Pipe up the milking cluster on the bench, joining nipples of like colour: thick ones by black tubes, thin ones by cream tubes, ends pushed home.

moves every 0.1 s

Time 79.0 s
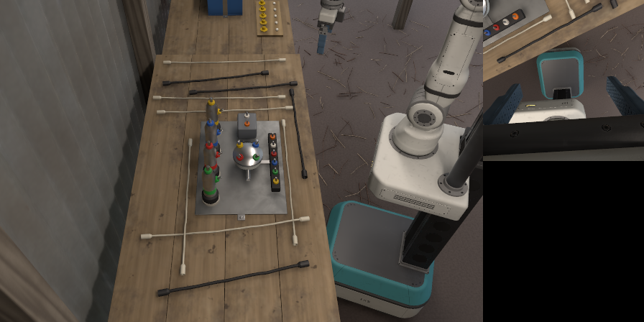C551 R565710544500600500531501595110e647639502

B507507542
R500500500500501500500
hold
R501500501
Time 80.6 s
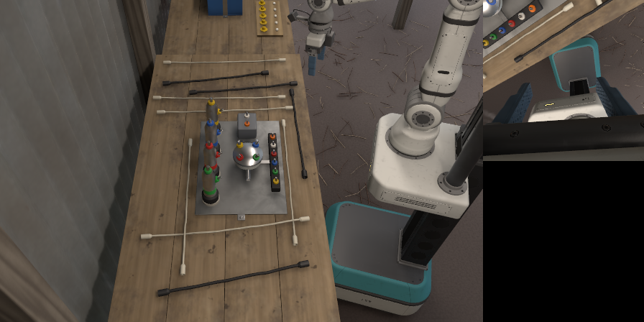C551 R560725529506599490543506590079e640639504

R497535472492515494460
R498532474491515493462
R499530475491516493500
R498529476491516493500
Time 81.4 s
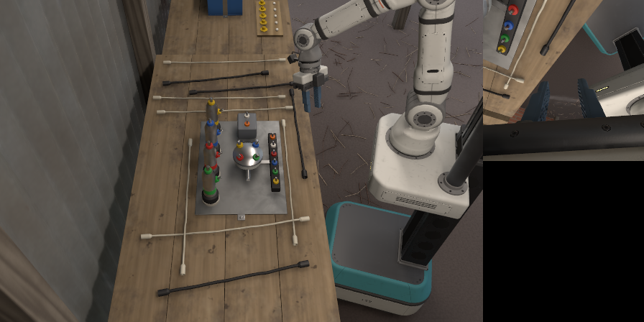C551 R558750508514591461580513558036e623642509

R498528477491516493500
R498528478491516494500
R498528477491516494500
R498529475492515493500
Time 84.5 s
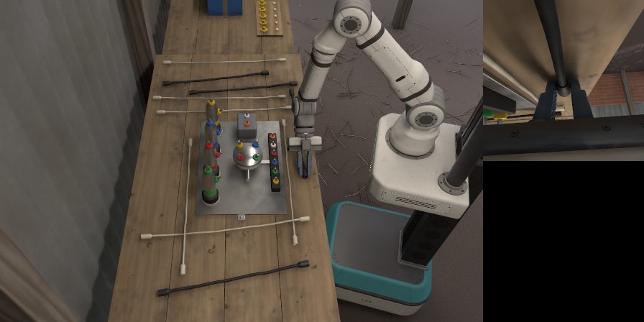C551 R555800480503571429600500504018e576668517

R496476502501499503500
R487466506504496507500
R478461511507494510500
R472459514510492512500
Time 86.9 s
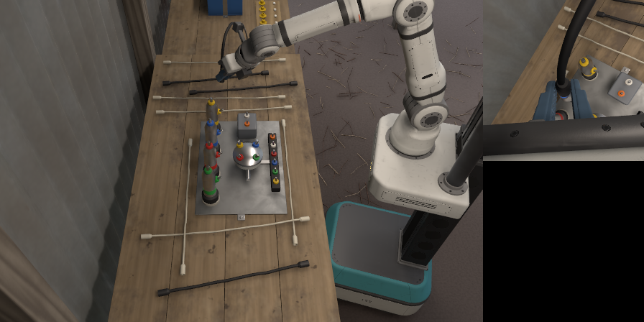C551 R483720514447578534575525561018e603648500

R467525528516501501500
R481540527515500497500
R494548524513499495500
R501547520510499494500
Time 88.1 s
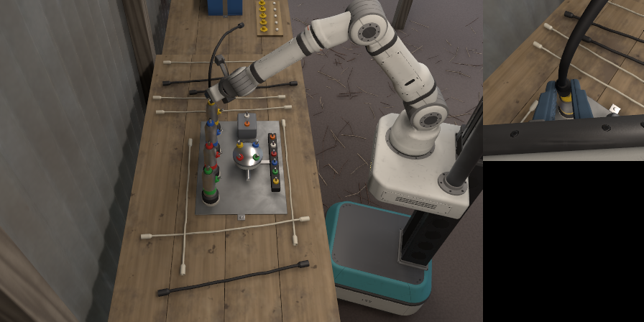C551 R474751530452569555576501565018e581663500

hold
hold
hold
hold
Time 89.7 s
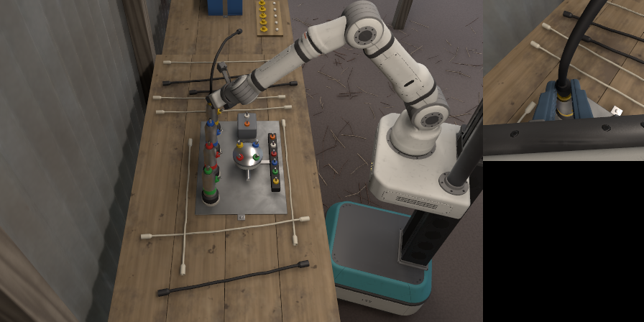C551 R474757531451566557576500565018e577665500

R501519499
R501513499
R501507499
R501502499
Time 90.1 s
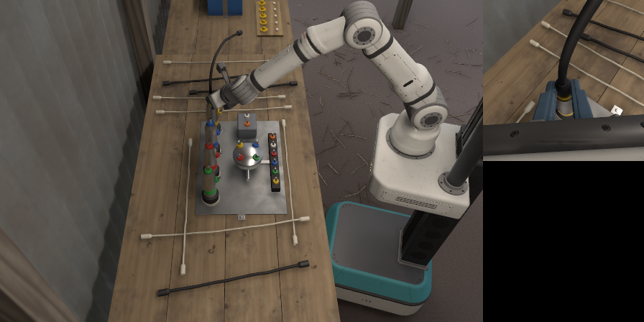C551 R474757531451566557576500565018e578665500

R501498499
hold
hold
hold
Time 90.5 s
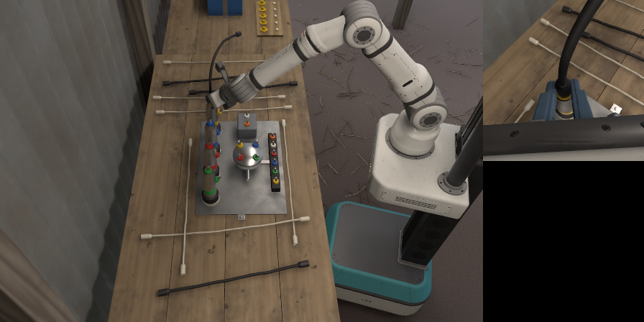C551 R474757531453568556576500565018e578665500

hold
R500498499500500500510
hold
hold
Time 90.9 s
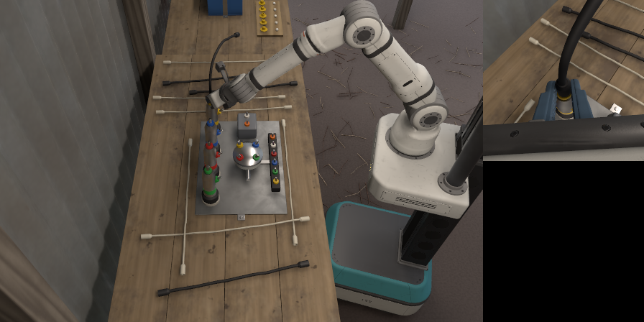C551 R474757531453568556576500565018e578665500

hold
R501500500
hold
hold
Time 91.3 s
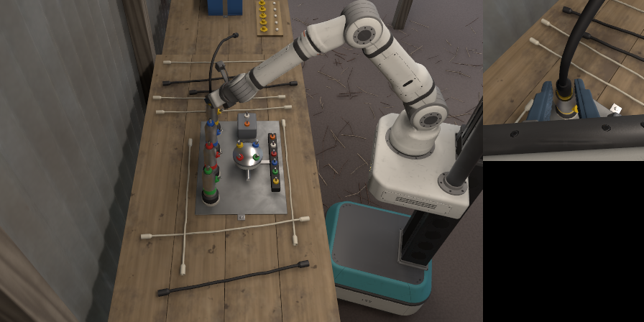C551 R474757530453568556576500565028e578665500

hold
hold
hold
hold
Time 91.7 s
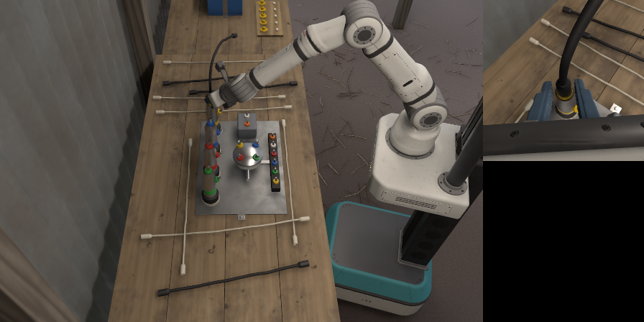C551 R474757530453568556576499565028e578665500

hold
hold
hold
hold
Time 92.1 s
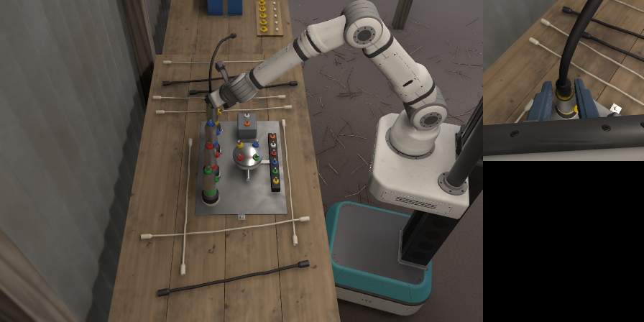C551 R474757530453568556576499565028e578665500

hold
hold
hold
hold
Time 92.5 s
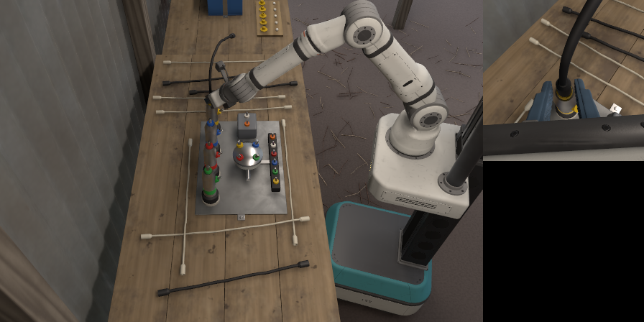C551 R474757530453568556576499565028e578665500

hold
hold
hold
hold
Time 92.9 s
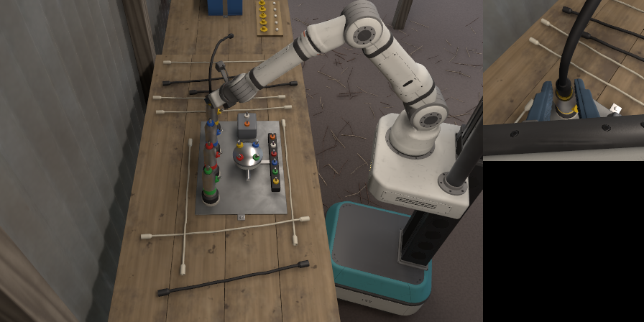C551 R474757530453568556576499565028e578665500

hold
hold
hold
hold
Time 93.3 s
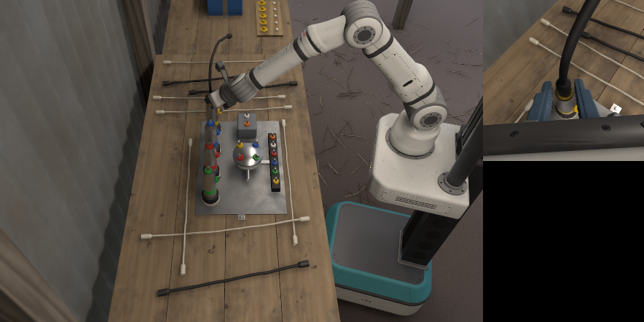C551 R474757530453568556576499565028e578665500

hold
hold
hold
hold
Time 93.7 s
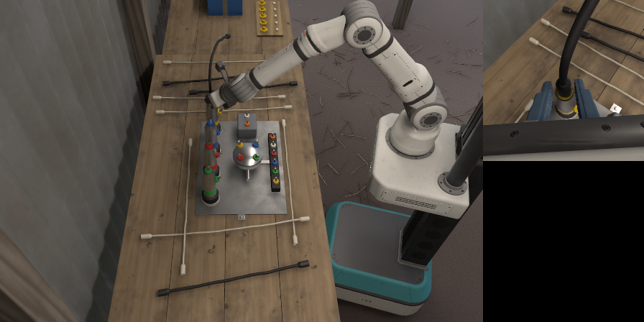C551 R474757530453568556576499565028e578665500

hold
hold
hold
hold
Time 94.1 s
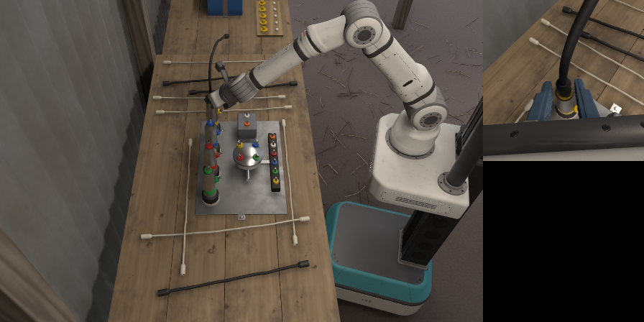C551 R474757530453568556576499565028e578665500

hold
hold
hold
hold
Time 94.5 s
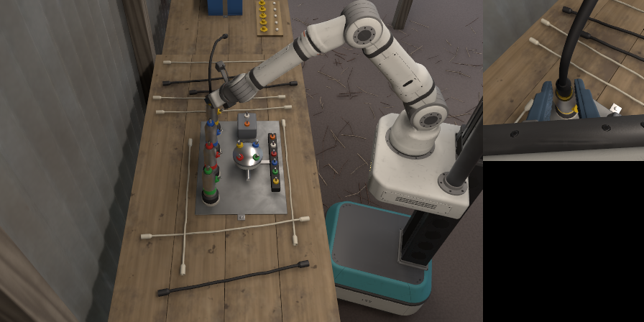C551 R474757530453568556576499565028e578665500

hold
hold
hold
hold
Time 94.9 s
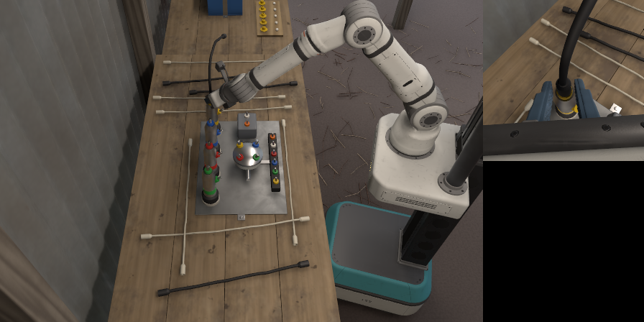C551 R474757530453568556576499565028e578665500

hold
hold
hold
hold
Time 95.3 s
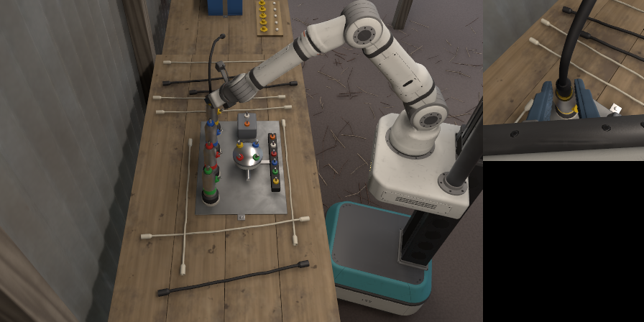C551 R474757530453568556576499565028e578665500

hold
hold
hold
hold
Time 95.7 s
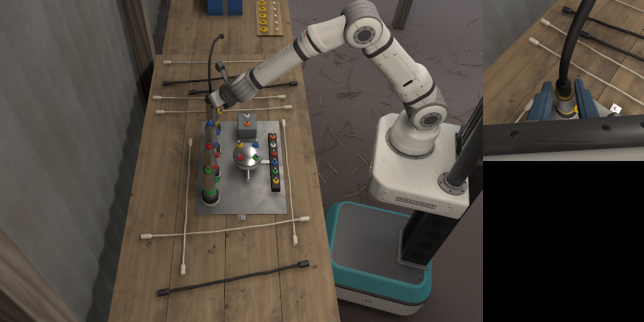C551 R474757530453568556576499565028e578665500

hold
hold
hold
hold
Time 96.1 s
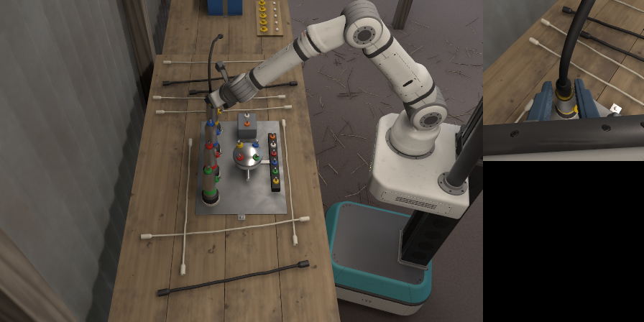C551 R474757530453568556576499565028e578665500

hold
hold
hold
hold
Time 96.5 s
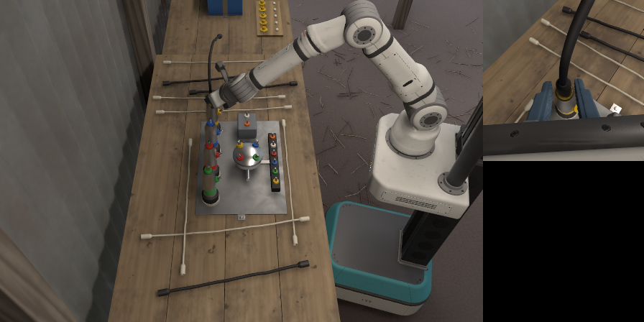C551 R474757530453568556576499565028e578665500

hold
hold
hold
hold
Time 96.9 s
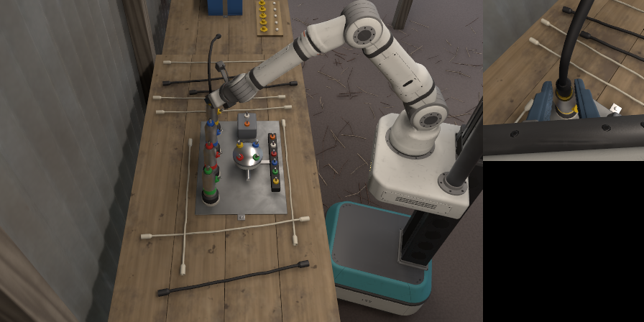C551 R474757530453568556576499565028e578665500

hold
hold
R506493493
R514486487500499500519
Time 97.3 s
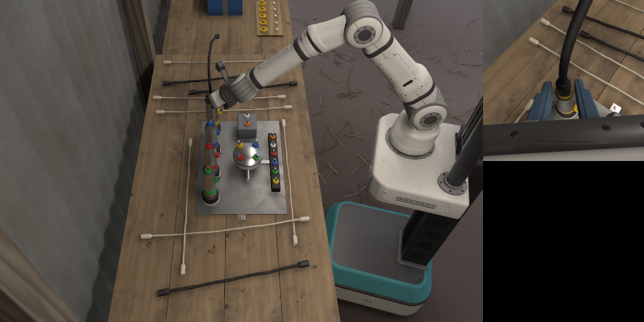C551 R475756530453568556576499565028e579664500

R525476489503497498500
R533472497507494496500
R536472512510491494500
R536475526512490493500
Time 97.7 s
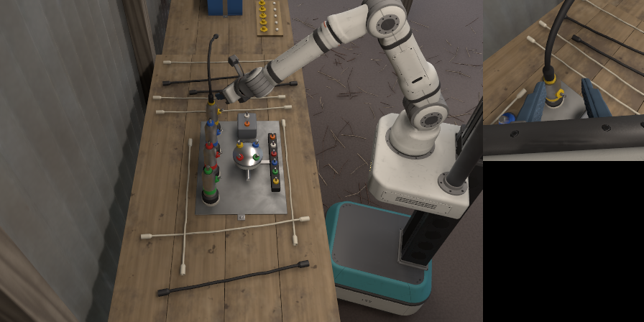C551 R487745528451566557570490571047e592654499

R533481535512490492500
R528486538512489492500
R521491539513489492500
R516494540513489492500
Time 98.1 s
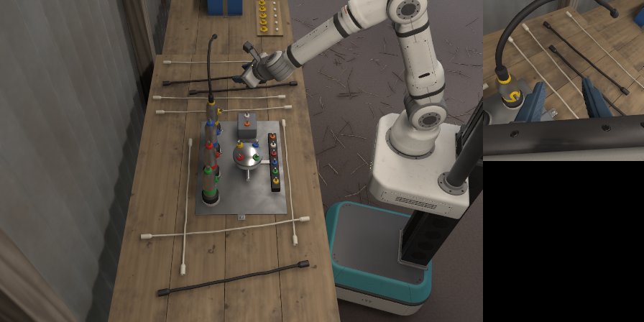C551 R499739544449560561555469577047e604648504

R510497541513489492500
R506499542513488492500
R503502542513488492500
R500504542513489493500
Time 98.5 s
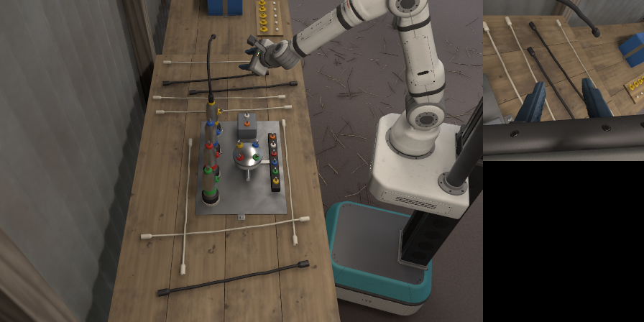C551 R502738562445555563537448577047e605648510

R497505542513489493500
R495505542513489493500
R493504544513489492500
R489504545513488492500
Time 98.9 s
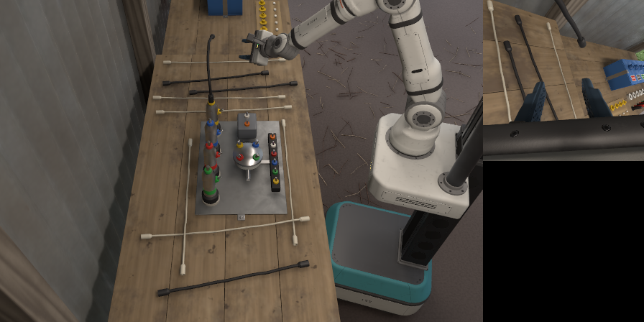C551 R500740580440549563518431570047e601651519

R482503546513488493500
R476502545512489493500
R472501540510491494500
R470501533508493496500
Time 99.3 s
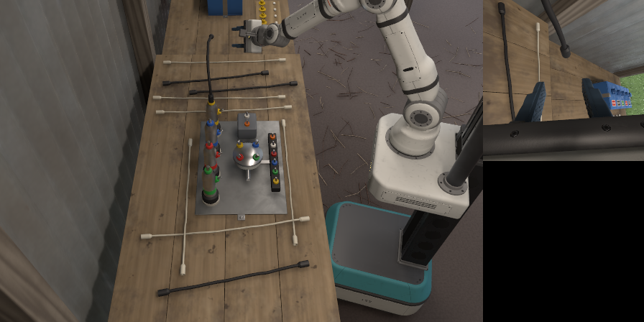C551 R491741599435545562499419558047e594658529

R474505524506496498500
R481508517503498499500
R490506508
hold
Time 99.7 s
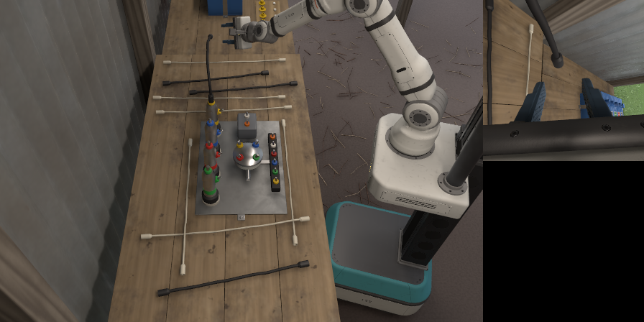C551 R482744608434543561495416554047e587664535

R500499499
hold
hold
hold
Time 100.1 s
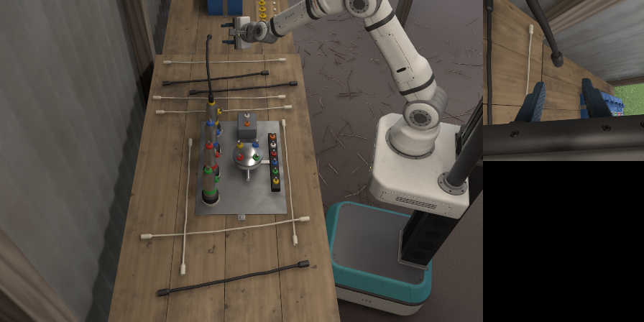C551 R482744607434543561495416554047e587664535

hold
hold
hold
hold
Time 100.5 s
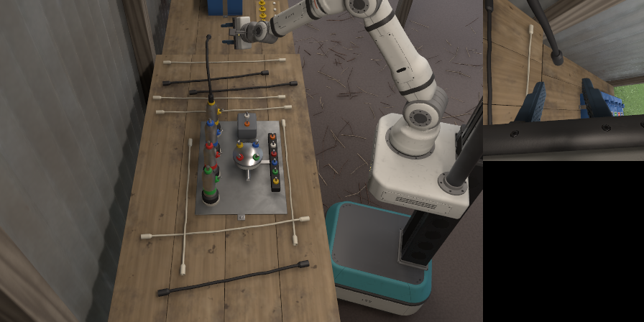C551 R482744607434543561495416554047e587664535

hold
hold
hold
R495496499501500499500
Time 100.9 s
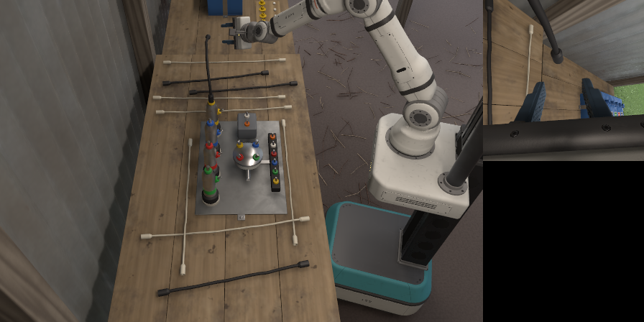C551 R482744607434543561495416554047e587664535

R490493498501500498500
R487493496501500497500
R487494497501500497500
R487495499501500497500
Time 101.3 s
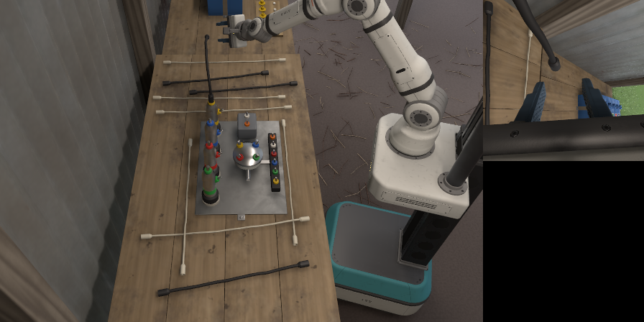C551 R478742606435544562492415552047e585666533

R487498501500500497500
R487504504
R489509506500500499500
R494507505
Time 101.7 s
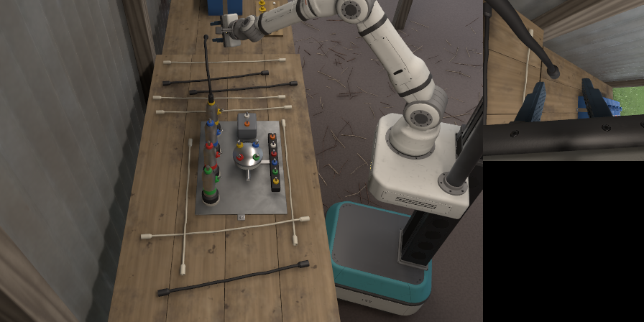C551 R472743608437547562489416552047e581669535

hold
R501499500
hold
hold
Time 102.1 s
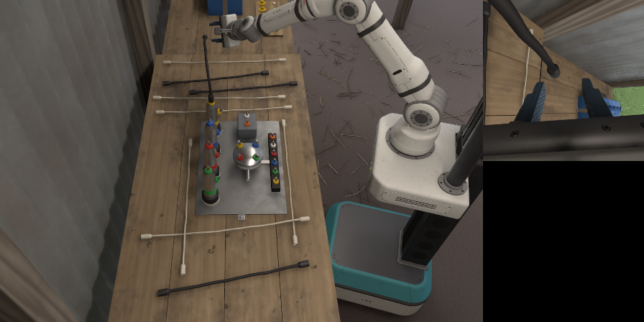C551 R472743608437547562489415552047e581670535

hold
hold
hold
R491506502500498500500
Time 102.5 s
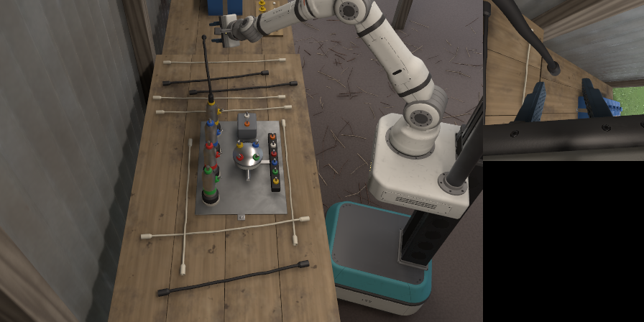C551 R472743608437547562489416552047e581670535

R482512505500497500500
R482515508500497500500
R487513507
R491510507500499500500
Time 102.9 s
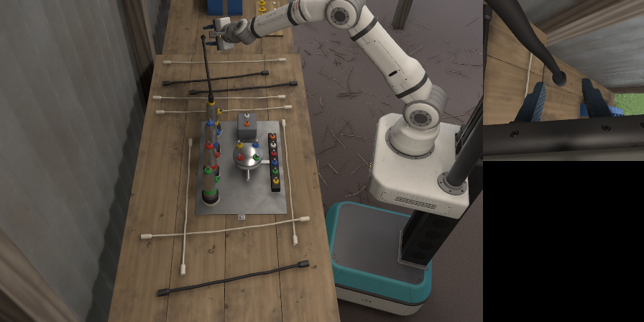C551 R466748611435547560487416552047e576677538

R493509507
R496506505
R499502501
hold
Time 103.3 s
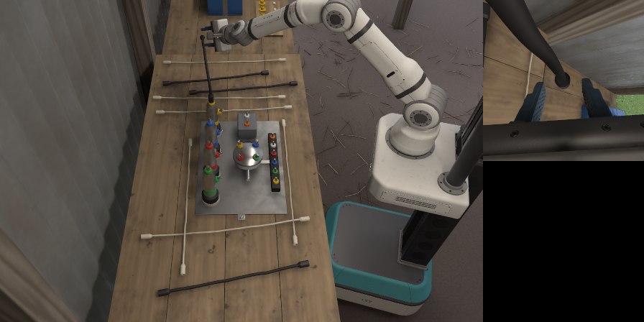C551 R463752613435547560487416552047e574680540

R500500500500500500460
R500500500500500500460
R500499500500500500460
R500499500500500500465
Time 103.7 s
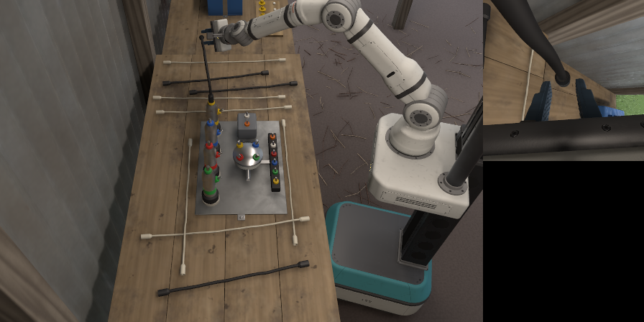C551 R463752613435547560487416552026e574680540

hold
R501500500
hold
hold
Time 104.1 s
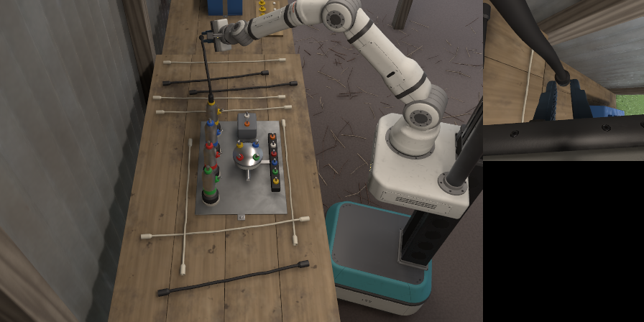C551 R463752613435547560487416552017e574680540

hold
R505495491499500500500
R510492480498500499500
R514494466497501497500
